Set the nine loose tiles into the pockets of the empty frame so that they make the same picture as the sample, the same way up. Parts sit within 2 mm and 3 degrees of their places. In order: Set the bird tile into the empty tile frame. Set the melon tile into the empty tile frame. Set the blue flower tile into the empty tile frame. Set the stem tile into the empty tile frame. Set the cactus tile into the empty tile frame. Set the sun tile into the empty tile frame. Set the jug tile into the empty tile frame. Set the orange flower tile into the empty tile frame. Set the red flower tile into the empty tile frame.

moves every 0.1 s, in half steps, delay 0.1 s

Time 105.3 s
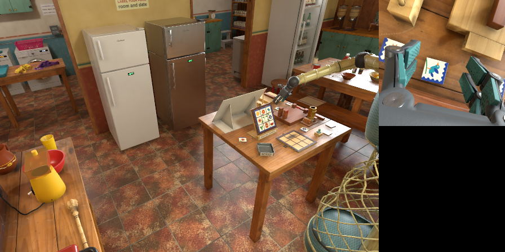C533 R687733704475590537583500556076e814639668

R499516498500498500494
R498532497500498500487
R497544495
R496546497
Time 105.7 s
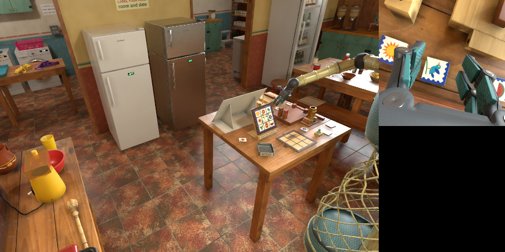C533 R687739703474590536582500557063e812641668

R500540500
R502530499
R499516498
hold
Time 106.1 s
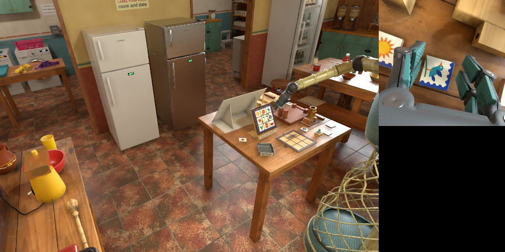C533 R687746703474590536582500557063e811644667

hold
R499498498500500500460
R500498500500500500460
R500498500500500500460
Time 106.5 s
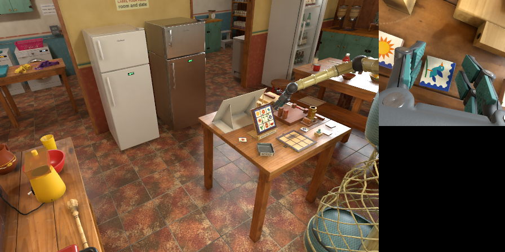C533 R687746703474590536582500557051e811644667

R500500500500500500490
R499500498500500500490
R499500498500500500490
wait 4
R500480500
R500456500
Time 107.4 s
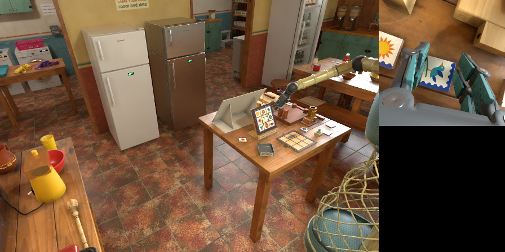C533 R687746703474590536582500557051e811644668

R500424509501492497500e515466506
R502404515502484495500e517454506
R500388525504480495500e522444506
R499386523506476494500e519440505
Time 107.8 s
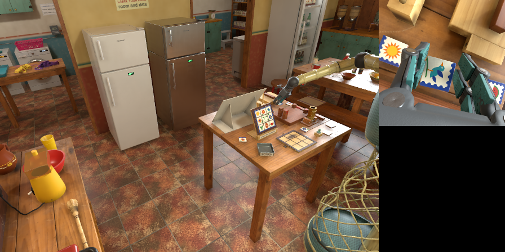C533 R687729706473590535577498563051e815634669

R500386509507472492500e523440503
R500390488506468490500e522444502
R497414449506466490500
R494442412508466489500
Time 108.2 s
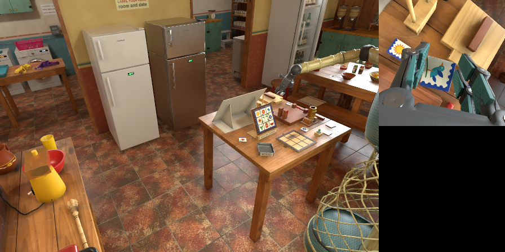C533 R687705706471590534562491578051e820622669

R495474388508468489500
R494490382504472491500
R494500379502474492500e491496500
R494500379502474492500e487498501
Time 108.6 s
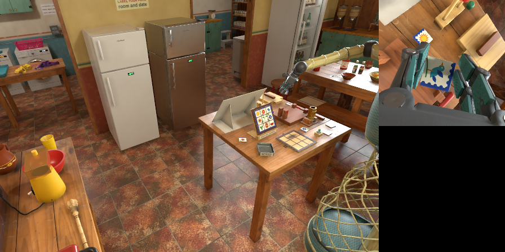C533 R686700682470590531542483589051e820618669

R494502379502472495500e487498501
R494502379500472496500e489498501
R494500379498470497500
R494504379496470497500
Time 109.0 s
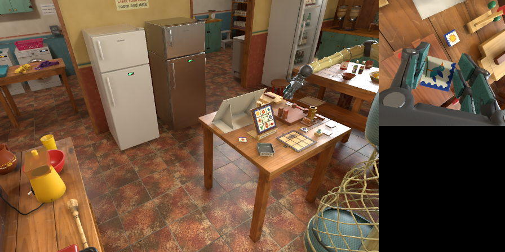C533 R685700657467591526522480596051e817618669

R494504379496468500500
R494508379494468501500e478508501
R495518381489466501500e480520502
R493536385488462502500e479528503
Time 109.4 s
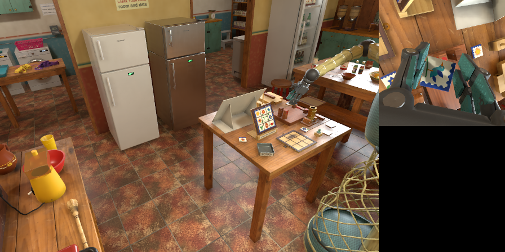C533 R684701632462591515499483599051e812619669

R494558396484460504500e482538501
R496576406480460505500e488554500
R495584418476458506500e492560498
R498592428476460506500e488560495
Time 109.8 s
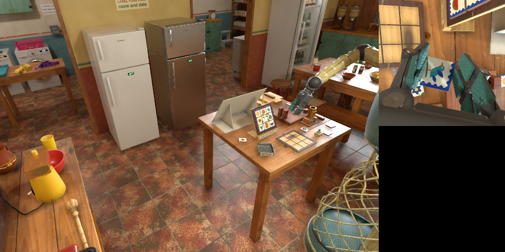C533 R683713610459591492470495595051e808629669

R499592441478468506500e488558495
R497578458484476504500e488550495
R500564475490486503500
R500548488497494502500
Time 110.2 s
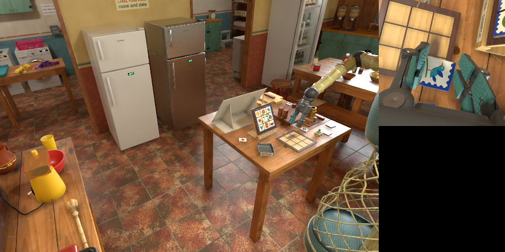C533 R682731599460587471450506587051e805640668

R500524496
R500508500500500500500
hold
hold
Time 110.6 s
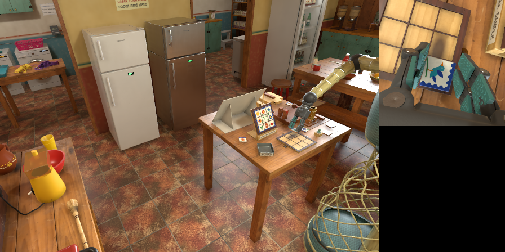C533 R682736598460586469449507586051e805641668

R498506497
R497512495
R497514495
R499514494
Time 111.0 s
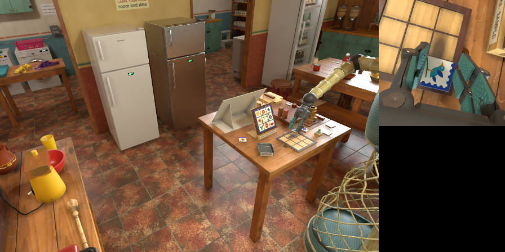C533 R682738597460586469449507586051e804642668

R500514496
R499512498
R497512499
R499512498
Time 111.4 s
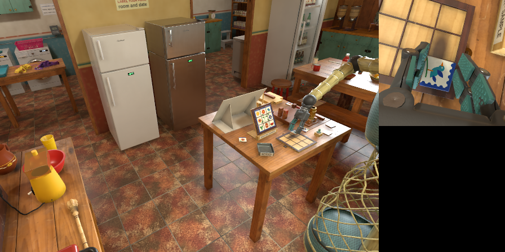C533 R682741597460586469449507586051e803644667

R500508500
R500504500
R501502502
hold
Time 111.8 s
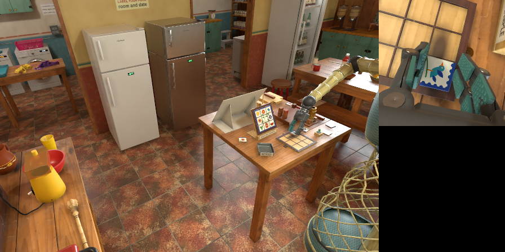C533 R682742597460586470449507586051e803645667

R501502502
R499502503502500499500
R501504502506500499500
R499506498511500499500
R499506498510500497500
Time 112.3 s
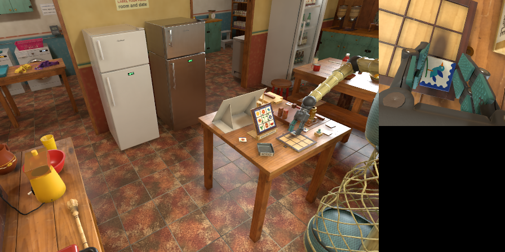C533 R682743597460588473449503586051e801644667

R498506497508500498500
hold
hold
hold
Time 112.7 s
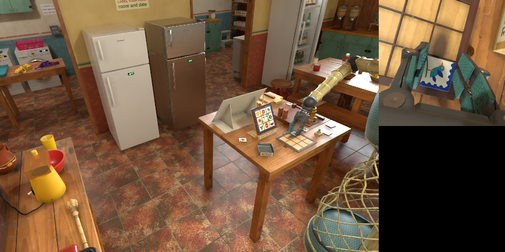C533 R682743597462589476449501586051e799644667

R500502500500500500514
R500502500500500500509
hold
R499500498
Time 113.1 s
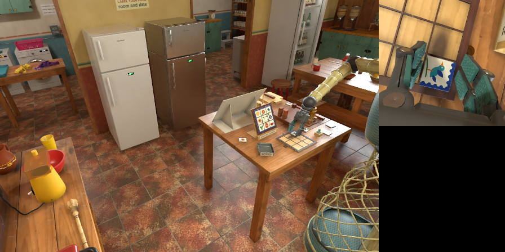C533 R682743597462589476449501586060e799644667

R499490498
R500470500e508488502
R505446520507502501500e520468507
R515430551517504497500e528448509
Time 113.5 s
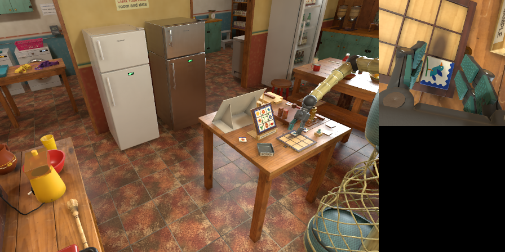C533 R682737598461590478449499586060e801641668

R524424576525508495500e535434510
R528426590529510495500
R529428596531510494500
R530430598531510494500
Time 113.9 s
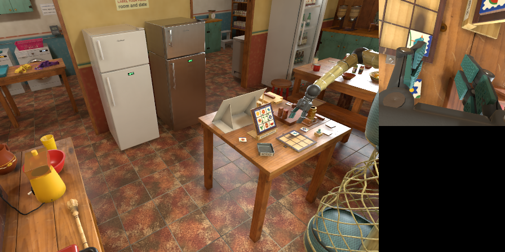C533 R689720619464593502455481587060e810626669

R531434600530510492503
R532442606528508493503e542454497
R533458612526508493507
R536476617521506493500
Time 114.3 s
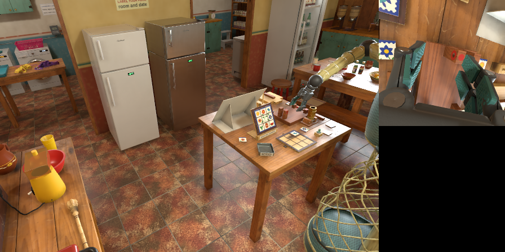C533 R695710639468593520459467585070e820616669

R535486620517504493506
R536496617510502494500e554490495
R538500616504500495500e553500493
R539502618500498496500
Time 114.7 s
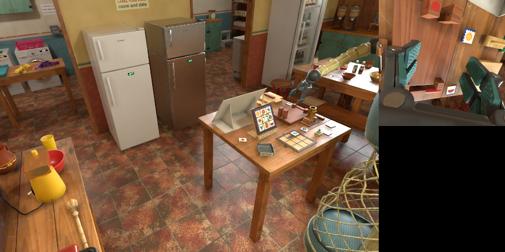C533 R703708664472592527458463583076e831613668

R536506617495496498500
R535512616488494500500
R535526611480490502500e536520494
R533538608472488504500e521532497
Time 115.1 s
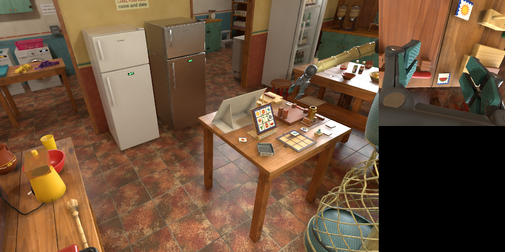C533 R711711689472594517454471584076e839614666

R532548606469488506500e509542500
R533552603465488508500e493554504
R532556599465486508500e477566504
R530554595467486507500e454568508
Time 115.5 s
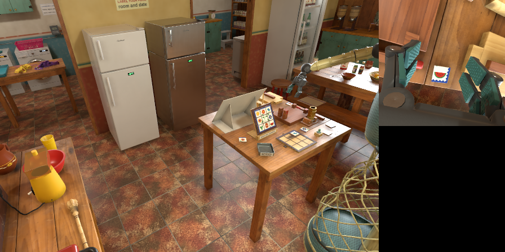C533 R719723714467593486445493584076e838625666

R523552574475490505500e450558505
R511554540486494503500
R502536512
R500514500
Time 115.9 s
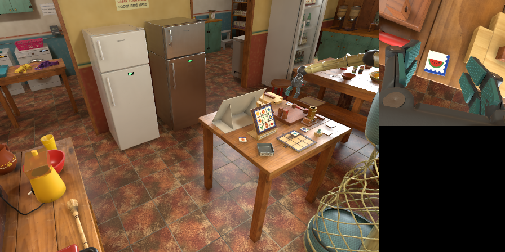C533 R722733723465590475442501582076e830636667

R499500498502500499500
hold
R499500498
hold
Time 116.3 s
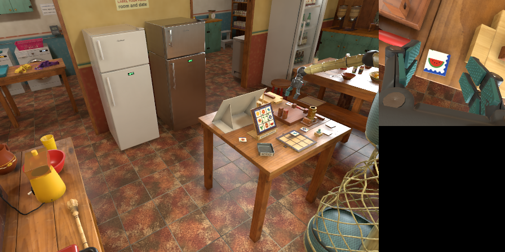C533 R722733722466591475442500582076e829636667

hold
R500496496
R498496497
hold
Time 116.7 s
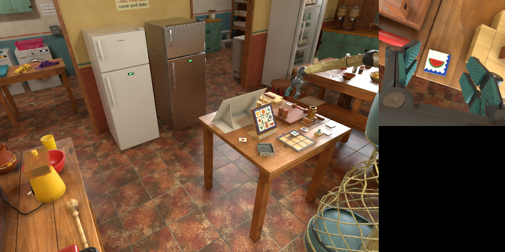C533 R722733722466591475442500582076e830635667

hold
hold
R498514497500500500494
R497532495500500500488
R494546494
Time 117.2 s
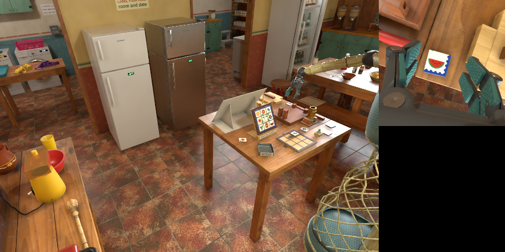C533 R721736722466591475442500582064e829637667

R495548496
R498540497
R499530498
R499516498
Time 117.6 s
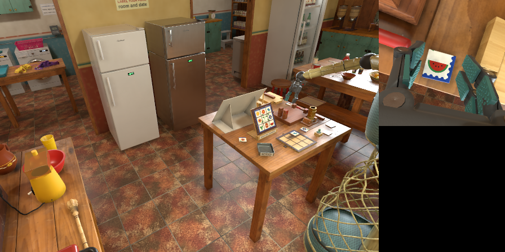C533 R721746721466590475442501582064e826642667

hold
hold
R499498498502500499460
R499498498500500500460
